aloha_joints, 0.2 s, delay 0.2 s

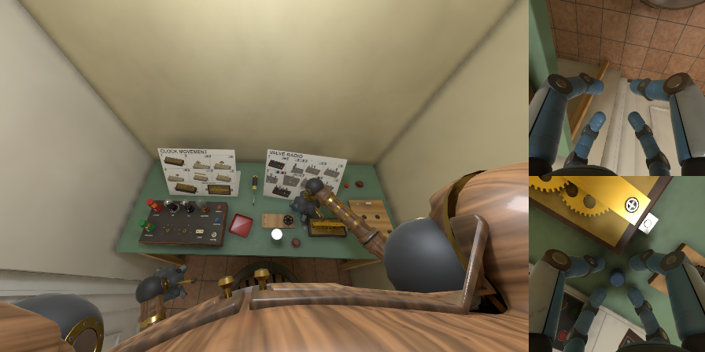R joints -77 -34 55 110 27 -89 -38, 437 -304 24, -1 0 -100, 43 90 0, 56, tips 0 -38 179, 38 0 179, 0 38 179, -38 0 178. L joints 4 -47 15 128 4 -72 28, 213 390 35, 15 16 -98, -72 -66 -22, 59, tips 0 40 179, 39 0 179, 0 -39 179, -39 0 179. Torso joints 561. Base. Camera 100 -14 992, 53 -10 -84, -19 -98 0
[0.076, -0.812, 0.254, 2.242, 0.068, -1.262, 0.491, 0.30, 0.000, 0.040, 0.179, 0.039, 0.000, 0.179, 0.000, -0.039, 0.179, -0.039, 0.000, 0.179, -1.347, -0.594, 0.954, 1.913, 0.475, -1.550, -0.660, 0.29, 0.000, -0.038, 0.179, 0.038, 0.000, 0.179, 0.000, 0.038, 0.179, -0.038, 0.000, 0.178, 0.561, 0.000, 0.000, 0.000]

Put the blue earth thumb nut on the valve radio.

[0.076, -0.812, 0.254, 2.242, 0.068, -1.262, 0.491, 0.31, 0.000, 0.040, 0.179, 0.040, 0.000, 0.179, 0.000, -0.040, 0.179, -0.040, 0.000, 0.179, -1.344, -0.593, 0.949, 1.908, 0.472, -1.541, -0.660, 0.27, 0.000, -0.034, 0.179, 0.033, 0.000, 0.179, 0.000, 0.034, 0.179, -0.034, 0.000, 0.178, 0.561, 0.000, 0.000, 0.000]
